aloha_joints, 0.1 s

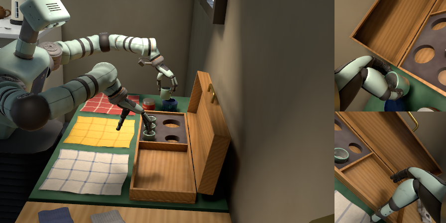R joints 97 85 -62 127 -136 93 -139, 529 -221 934, 0 0 -100, 100 0 0, 81, tips 13 -10 103, 18 89 104, 3 90 105. L joints 91 73 -59 98 98 -76 52, 639 225 915, 0 0 -100, -95 32 0, 38, tips 13 -13 104, 17 -64 105, 3 -65 105. Torso joints 120. Base. Camera 590 -1326 1483, 4 92 -40, 100 -1 8
[1.593, 1.275, -1.033, 1.712, 1.713, -1.327, 0.914, 0.48, 0.013, -0.013, 0.104, 0.017, -0.064, 0.105, 0.003, -0.065, 0.105, 1.692, 1.485, -1.082, 2.212, -2.375, 1.616, -2.425, 1.00, 0.013, -0.010, 0.103, 0.018, 0.089, 0.104, 0.003, 0.090, 0.105, 0.120, 0.000, 0.000, 0.000]

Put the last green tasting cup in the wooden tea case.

[1.581, 1.285, -1.018, 1.746, 1.774, -1.304, 0.799, 0.30, 0.014, -0.028, 0.102, 0.017, -0.054, 0.103, 0.003, -0.059, 0.104, 1.692, 1.485, -1.082, 2.212, -2.376, 1.616, -2.425, 1.00, 0.013, -0.010, 0.103, 0.018, 0.089, 0.104, 0.003, 0.090, 0.105, 0.120, 0.000, 0.000, 0.000]
